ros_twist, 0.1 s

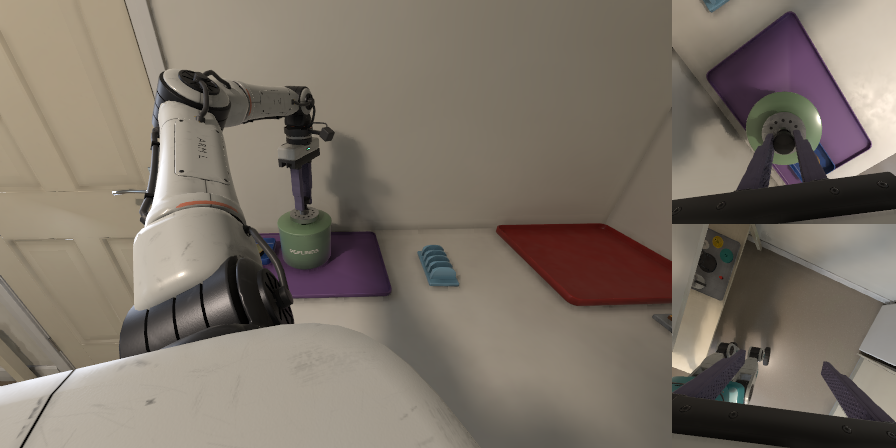R 372 -334 401, 0 0 -100, 0 -100 0, 128. L 204 766 185, 0 0 -100, -65 -76 0, 32. Base. Head 73 30. Camera 96 86 514, 25 83 -50, 96 -28 0

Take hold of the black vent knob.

right_twist: {linear: {x: 0.000, y: 0.000, z: 0.000}, angular: {x: 0.00, y: 0.00, z: 0.00}}
right_gripper: {position: 0.128}
left_twist: {linear: {x: 0.000, y: 0.000, z: 0.000}, angular: {x: 0.00, y: 0.00, z: -2.05}}
left_gripper: {position: 0.024}
cmd_vel: {linear: {x: 0.000, y: 0.000}, angular: {z: 0.00}}
head: {pan: 0.00, tilt: 0.00}
